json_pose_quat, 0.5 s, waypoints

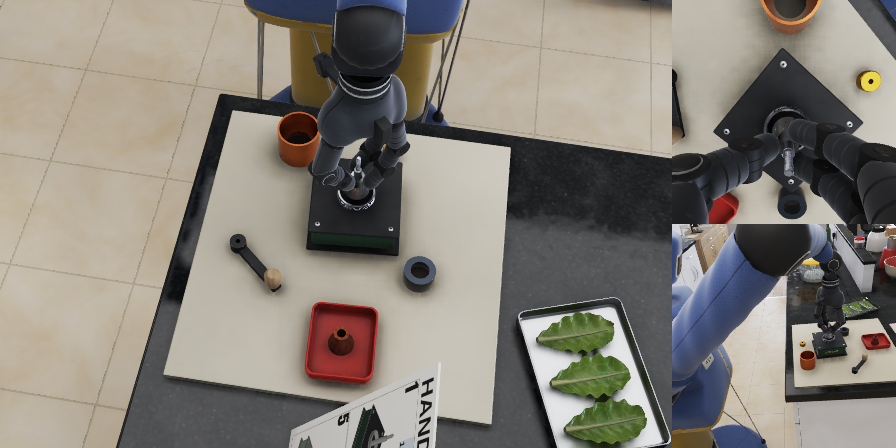R 623 72 118, 0 -1 -100, -67 74 -1, 5, tips 0 -15 177, 15 12 178, -15 13 178. Camera 1299 131 1122, -51 -6 -86, -15 99 2
{"arm": {"position": [0.623, 0.072, 0.118], "rotation": [0.002, 0.361, -0.933, 0.006], "gripper": 0.005, "thumb": [0.000, -0.015, 0.177], "index": [0.015, 0.012, 0.178], "middle": [-0.015, 0.013, 0.178]}}

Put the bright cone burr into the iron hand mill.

{"arm": {"position": [0.622, 0.072, 0.101], "rotation": [0.002, 0.364, -0.931, 0.007], "gripper": 0.006, "thumb": [0.000, -0.016, 0.176], "index": [0.015, 0.014, 0.178], "middle": [-0.015, 0.014, 0.178]}}
